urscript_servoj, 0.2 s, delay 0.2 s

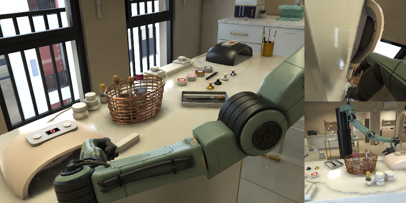R joints -10 45 38 -70 -103 26, 659 -115 52, -65 -65 -38, 71 -71 0, 24, tips 20 26 148, 20 86 150, 8 52 89, -13 49 80. Torso joints 578. Camera 597 495 493, -4 -91 -41, -100 6 -4
servoj([-0.1813, 0.7824, 0.6668, -1.2184, -1.7991, 0.4501])
rq_move(201)
set_thumb([0.020, 0.026, 0.148])
set_index([0.020, 0.086, 0.150])
set_middle([0.008, 0.052, 0.089])
set_ring([-0.013, 0.049, 0.080])
set_torso([0.578])

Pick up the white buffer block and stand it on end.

servoj([-0.1404, 0.6618, 1.0639, -1.1202, -1.8035, 0.3349])
set_index([0.019, 0.086, 0.150])
set_middle([0.008, 0.053, 0.089])
